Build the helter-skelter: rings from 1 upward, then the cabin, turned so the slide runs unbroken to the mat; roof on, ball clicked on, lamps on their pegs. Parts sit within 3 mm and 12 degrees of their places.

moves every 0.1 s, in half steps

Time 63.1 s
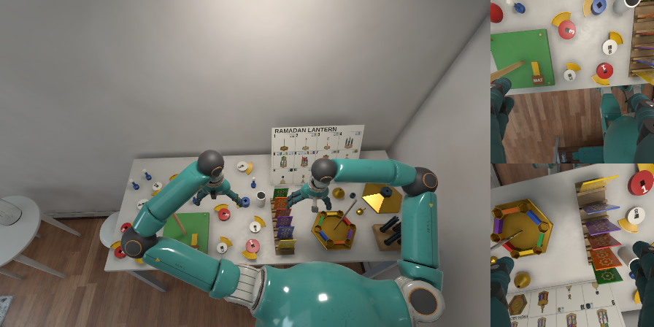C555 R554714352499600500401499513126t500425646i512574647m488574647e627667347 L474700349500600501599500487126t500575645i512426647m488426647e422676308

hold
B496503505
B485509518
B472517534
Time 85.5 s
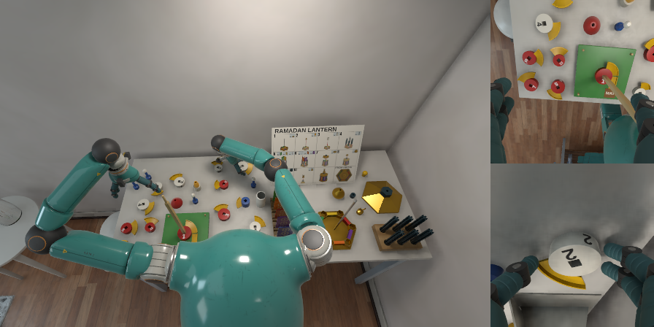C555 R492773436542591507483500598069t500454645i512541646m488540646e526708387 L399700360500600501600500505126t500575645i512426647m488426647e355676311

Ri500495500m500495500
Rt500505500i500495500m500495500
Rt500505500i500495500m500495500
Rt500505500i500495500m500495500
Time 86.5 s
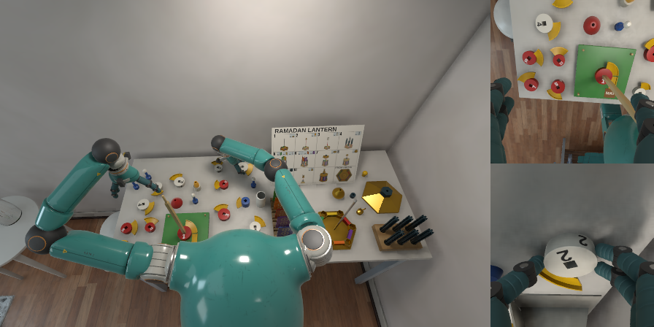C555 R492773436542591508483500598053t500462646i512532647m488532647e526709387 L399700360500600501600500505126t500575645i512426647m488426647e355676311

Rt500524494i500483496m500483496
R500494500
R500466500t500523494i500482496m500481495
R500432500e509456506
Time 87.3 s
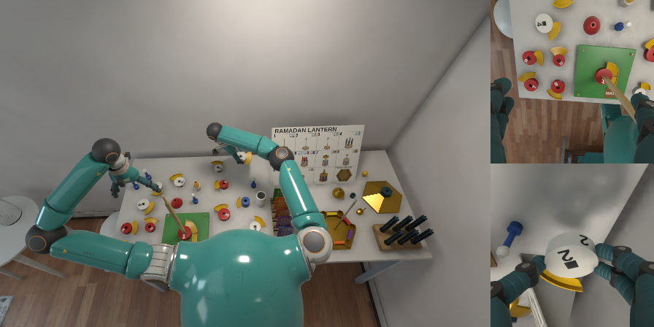C555 R489744433540590514469499595050t500464645i512532647m488532647e530692388 L399700361500600501600500505126t500575645i512426647m488426647e355676311

R463410440500438500500e531396491
R460424433498432500500e526418488 Le500500500
R459430433499430498500e521442489
R459430433498428500500e521450489
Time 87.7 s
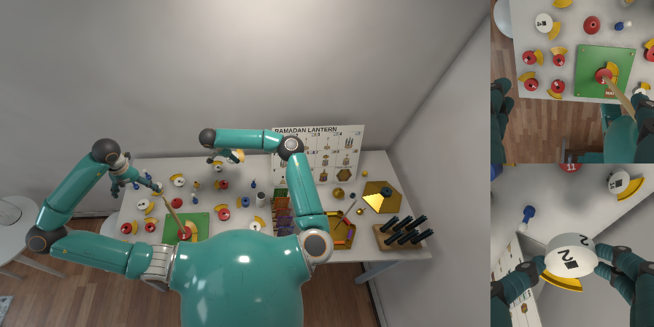C555 R480728419528590533426499567050t500464645i512532647m488532647e536674386 L399700360500600501600500505126t500575645i512426647m488426647e355676311

R458428434498428500500e522452487
R458428434498428500500e516454485
R459432433498428500500
R458428434500428500500
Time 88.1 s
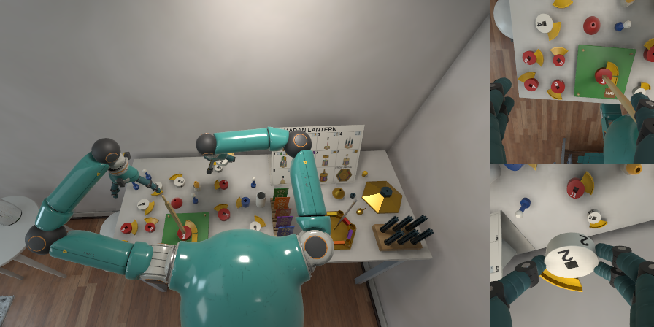C555 R470712405508590542402499519050t500464645i512532647m488532647e540664383 L399700360500600501600500505126t500575645i512426647m488426647e355676311

R458430436500430500500
R458430434498428500500
R458430436498428500500
R460428437500428500500e499476487
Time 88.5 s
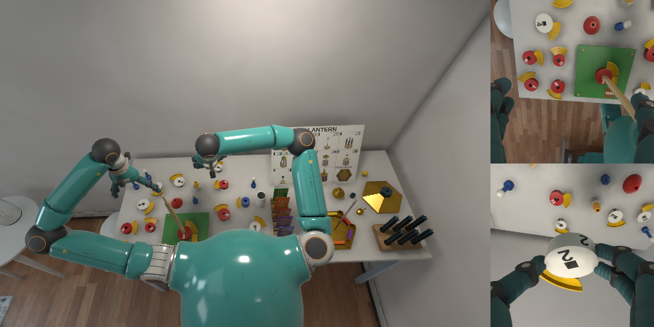C555 R460697391485590540406500466050t500464645i512532647m488532647e541659381 L399700360500600501600500505126t500575645i512426647m488426647e355676311

R458428436500428500500e495476486
R458430436500428500500
R457432438500430500500
R454432435500430498500
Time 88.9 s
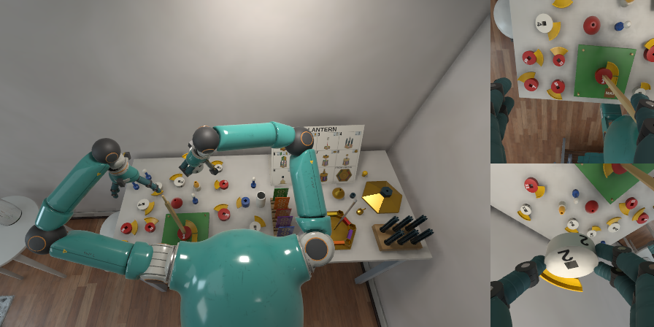C555 R451681377467590527436500423050t500464645i512532647m488532647e539655378 L399700360499600501600500505126t500575645i512426647m488426647e355676311

R446440423500436498500
R439454411500444500500
R431472401500458500500
R431488401500474500500
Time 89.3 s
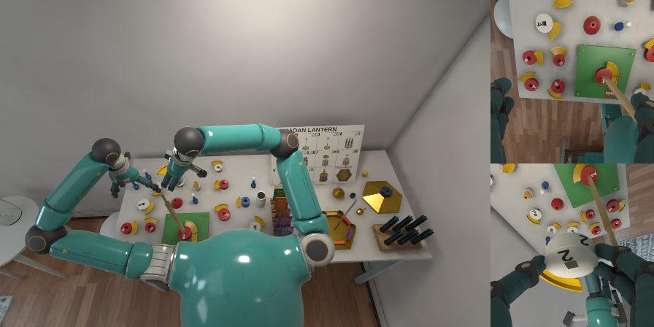C555 R437673357460591514469501405050t500464645i512532647m488532647e526652373 L399700360499600501600501505126t500575645i512426647m488426647e355676311

R442500416500486502500
R459506439
R479506468
hold
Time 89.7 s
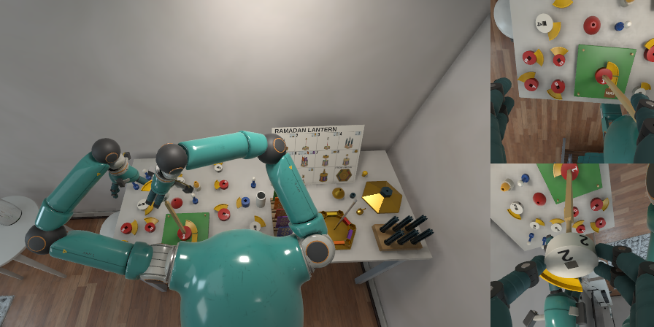C555 R429674346459590512472500404050t500464645i512532647m488532647e516650368 L399700360499600501600500505126t500575645i512426647m488426647e355676311

hold
hold
R501508502497498495500
R501520502496496493500
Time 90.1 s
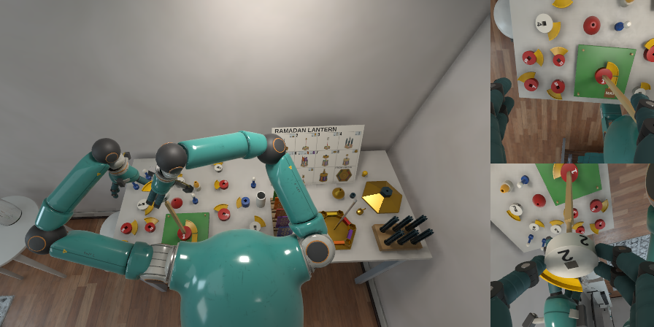C555 R429675347460591510473499404050t500464645i512532647m488532647e515651368 L399700360500600501600500505126t500575645i512426647m488426647e355676311

R500530502497496495500
R500536502500498498500
R500544500
R500550498
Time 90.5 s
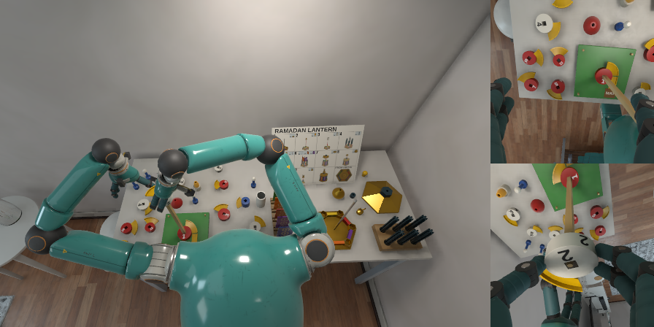C555 R429683347462592510475500403050t500464645i512532647m488532647e515655370 L399700360500600501600500505126t500575645i512426647m488426647e355676311

R500550500
R500552500
R502554500
R500558498
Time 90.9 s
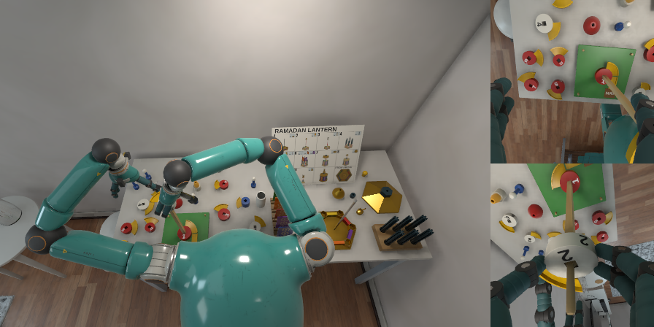C555 R429695347461592510474500403050t500464645i512532647m488531647e515660374 L399700360500600501600500505126t500575645i512426647m488426647e355676311

R500570500e502532517
R500582500e502534517
R500590500
R500592498
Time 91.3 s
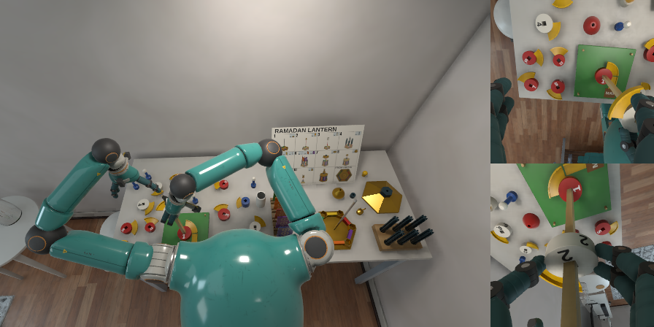C555 R429713347462592510474500403050t500464645i512531647m488531647e515668378 L399700360500600501600500505126t500575645i512426647m488426647e355676311

R500594500
R500594500
R500594498
R500594498
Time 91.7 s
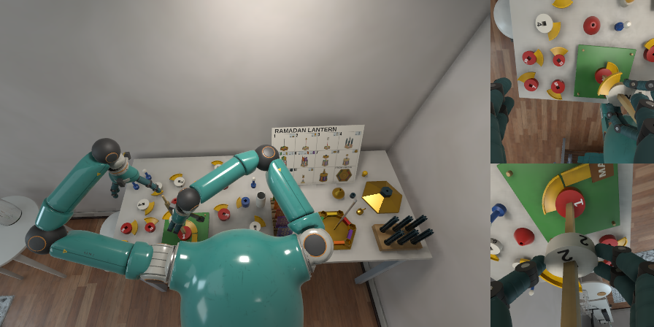C555 R429734347462592510474500403050t500464645i512531647m488531647e514680381 L399700360500600501600500505126t500575645i512426647m488426647e355676311

R500594500e494548507
R500594500e495546505
R500590498
R500582498
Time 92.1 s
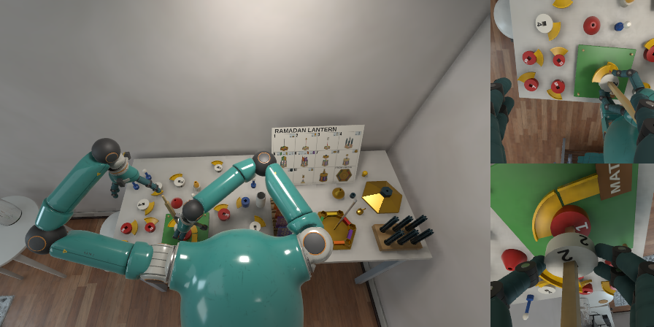C555 R429754347462592510474500403050t500464645i512531647m488531647e513690382 L399700360499600501600500505126t500575645i512426647m488426647e355676311

R500568498
R498548500
R500524500
hold
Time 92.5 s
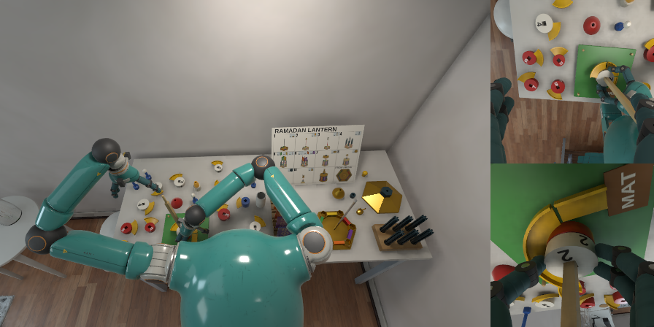C555 R429762347462592510475500403050t500464645i512531647m488531647e513697382 L399700360499600501600500505126t500575645i512426647m488426647e355676311

Ri500482495m500482496
hold
Rt500517496i500486496m500486497 L498502500500496500500t500496500i500504500m500504500
R498502500t500506499i500495499m500495499 L493514504496480499500t500488500i500512500m500512500
Rt500499500i500501500m500501500 L485528511492458498500t500488500i500512500m500512500
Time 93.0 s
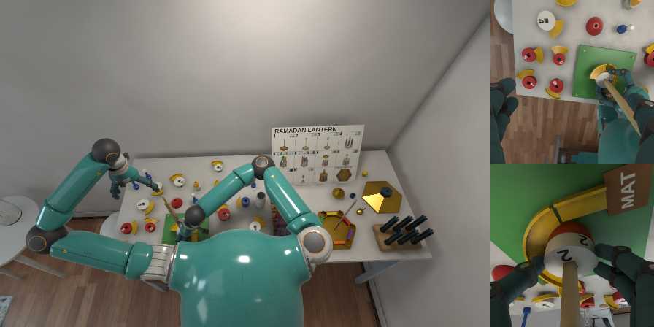C555 R429762347462592510474500403052t500463645i512531646m488531647e513697382 L398702361500600499599500515117t500568646i512434647m488434647e355676311

R500502500t500498500i500502500m500502500 L477542517490438498500t500490500i500511500m500511500
R500500500t500498500i500504500m500504500 L473550520489426495500t500500501i500501500m500501500
Rt500497500i500505500m500504500 L472552522487422493500t500490502i500507501m500507501
R502492500t500489500i500513500m500513500 L472554522490420491500t500501500i500502500m500502500
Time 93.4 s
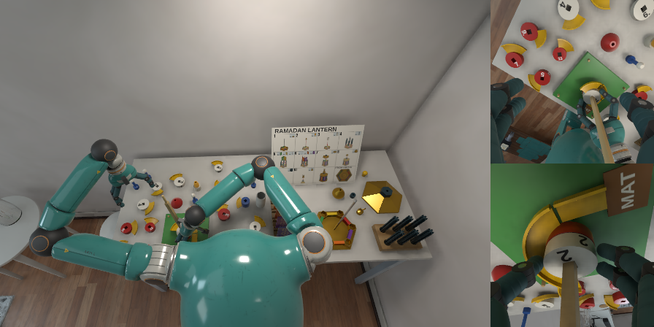C555 R429762347462592510475500403059t500460645i512536646m488535647e513697382 L393712365507599492577500564102t500560647i512441647m488441647e353682312

R511468496 L471554520492420490500t500499499
R526444494t500495500 L471554520492420490500t500502499e489546485
R555434495500504500500 L471552520493420488500t500488501i500509501m500509501e490540473
R582438501500508502500i500501500 L471552518497420487500t500498499i500500499m500500499e491548469
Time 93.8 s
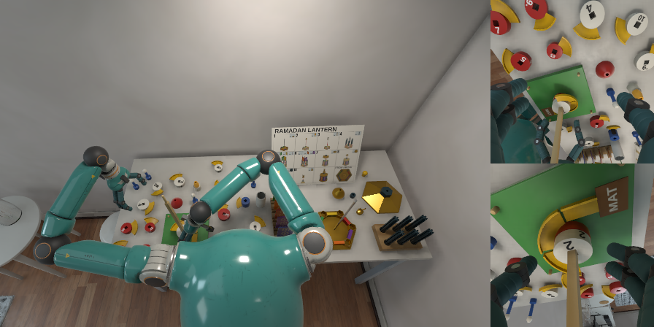C555 R438750346461592511473500404076t500452645i512546646m488546647e517691384 L387724369521598495527499596094t500556647i512445647m488445647e351692308

R598462528500518502500 L471554518499420487500t500493500i500505500m500505500e491562467
R606488556501528502500 L471554518499418487500t500505498i500495499m500495499
R607500571502534500500 L471554518501418486500t500504499
R604508574502536500500e614498513 L473554518505420487500
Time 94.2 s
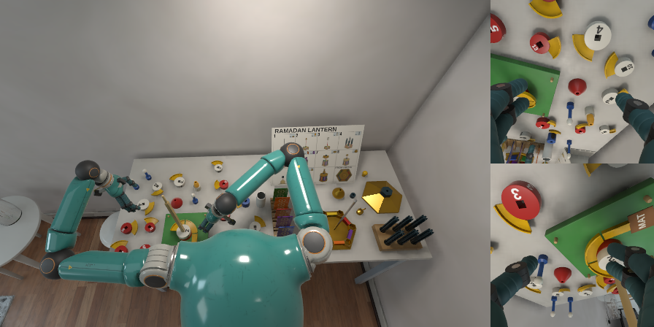C555 R460747358463591520454500411076t500453645i512546646m488546647e539688390 L381735374530595511467499594099t500558646i512443647m488443647e349706301

R590530569501534502500e605516507 L473554516507420489500
R572554560502528500500e583534503 L475556517507422489500
R539564542500518500500 L479576520506428491500
R511558521 L485592521508440494500
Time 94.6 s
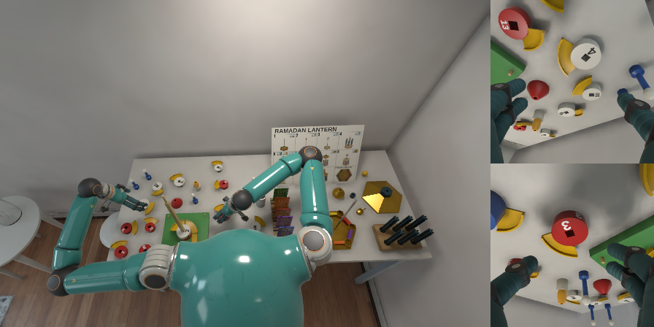C555 R473758369465590526439500421076t500453645i512546646m488546647e557694390 L376749378525591532422499563101t500560645i512442647m488442647e351718291

R500536508 L492588517505462497500
L499570512502484499500
L502538507502496500500
R500500500 L501514502
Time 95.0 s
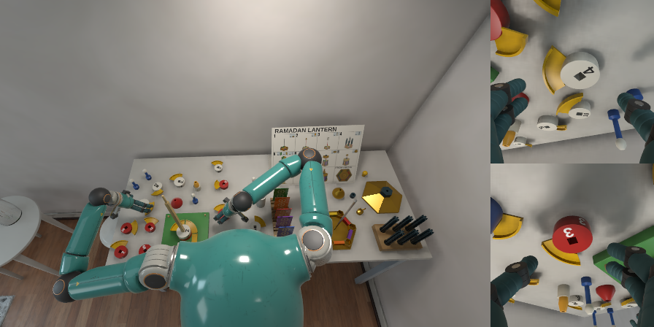C555 R473761369466590526439500421076t500453645i512546646m488546647e557697390 L376761381522590537415499553101t500560645i512442647m488442647e353725287

hold
hold
R495520503500504500500t500504500i500495500m500496500
R490538506500508500500t500505500m500495500
